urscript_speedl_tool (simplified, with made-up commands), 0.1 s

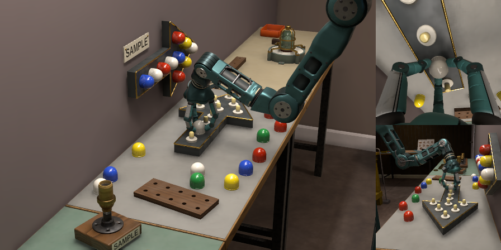R 35 830 1865, -1 100 1, 32 1 -95, 34, tips 0 -25 151, 23 13 151, -21 12 151. Base. Camera 887, 0 41 91, 100 0 0

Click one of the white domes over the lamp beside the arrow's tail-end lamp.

speedl(in_tool([0.006, 0.010, 0.048, 0.00, 0.00, 0.00]), a=5)
rq_move(222)
set_thumb([0.000, 0.000, 0.000])
set_index([0.005, 0.007, 0.020])
set_middle([0.000, 0.000, 0.000])
set_base([0.000, 0.000, 0.00])
